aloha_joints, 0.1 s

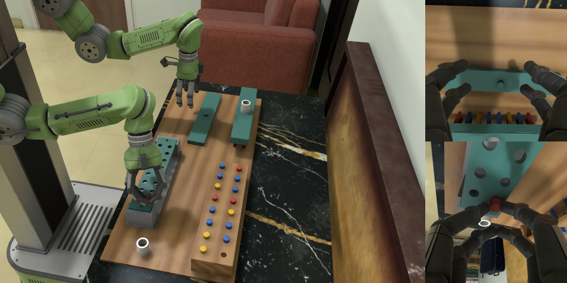R joints -15 -26 41 90 112 123 123, 422 -216 814, 17 -39 -90, 91 40 0, 11, tips 18 -14 146, 18 13 146, -18 7 143, -18 -7 144. L joints 4 -14 33 93 121 146 27, 426 223 823, 0 0 -100, 0 100 0, 71, tips 18 43 146, 18 -43 146, -18 -43 146, -18 43 146. Torso joints 719. Base. Camera 668 -792 1597, -11 72 -69, 98 18 4
[0.071, -0.236, 0.568, 1.622, 2.113, 2.553, 0.472, 0.56, 0.018, 0.043, 0.146, 0.018, -0.043, 0.146, -0.018, -0.043, 0.146, -0.018, 0.043, 0.146, -0.262, -0.456, 0.710, 1.569, 1.954, 2.147, 2.152, 0.09, 0.018, -0.014, 0.146, 0.018, 0.013, 0.146, -0.018, 0.007, 0.143, -0.018, -0.007, 0.144, 0.719, 0.000, 0.000, 0.000]

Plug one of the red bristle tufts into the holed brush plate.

[0.071, -0.236, 0.568, 1.622, 2.113, 2.553, 0.472, 0.56, 0.018, 0.044, 0.146, 0.018, -0.043, 0.146, -0.018, -0.044, 0.146, -0.018, 0.044, 0.146, -0.262, -0.456, 0.708, 1.569, 1.957, 2.143, 2.154, 0.00, 0.018, -0.008, 0.144, 0.018, 0.003, 0.143, -0.018, 0.005, 0.143, -0.018, -0.005, 0.143, 0.719, 0.000, 0.000, 0.000]
